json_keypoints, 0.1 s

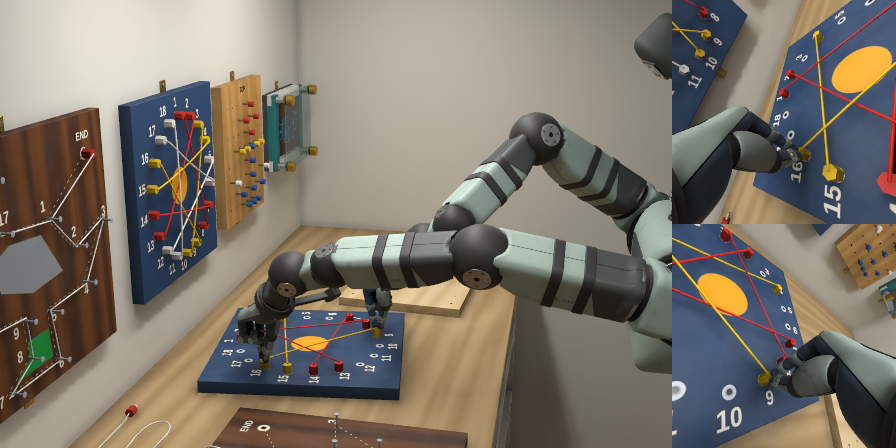R 560 -54 868, 3 -3 -100, 79 -61 4, 0, tips 10 35 105, 15 43 106, 6 36 60, -8 34 52. L 721 124 868, 3 -3 -100, -79 61 -4, 0, tips 13 -34 105, 14 -43 106, 6 -36 59, -8 -35 53. Base. Camera 283 1433 1482, 22 -94 -27, -97 -23 -1
{"right": {"points": [556.4, -50.6, 988.0, 552.0, -47.5, 867.7, 567.7, -59.8, 868.5], "thumb": [10.0, 35.1, 104.5], "index": [14.5, 43.4, 105.6], "middle": [5.7, 36.1, 59.6], "ring": [-8.1, 34.0, 52.5]}, "left": {"points": [717.3, 127.0, 988.1, 713.4, 130.0, 867.8, 729.2, 117.7, 868.7], "thumb": [13.4, -34.0, 105.1], "index": [14.5, -42.9, 105.5], "middle": [5.6, -36.3, 59.4], "ring": [-8.2, -34.6, 52.9]}, "base": [0.0, 0.0, 0.000]}

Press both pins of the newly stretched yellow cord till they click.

{"right": {"points": [552.2, -52.0, 1003.6, 545.0, -47.4, 883.5, 561.2, -59.1, 883.7], "thumb": [13.0, 34.1, 104.5], "index": [14.5, 42.4, 105.6], "middle": [5.7, 36.2, 59.9], "ring": [-8.1, 34.7, 53.1]}, "left": {"points": [719.8, 116.9, 1001.1, 713.2, 121.5, 880.9, 729.3, 109.7, 881.3], "thumb": [13.4, -34.0, 104.1], "index": [14.5, -42.9, 104.5], "middle": [5.5, -36.2, 60.0], "ring": [-8.2, -34.7, 52.9]}, "base": [0.0, -0.1, 0.000]}
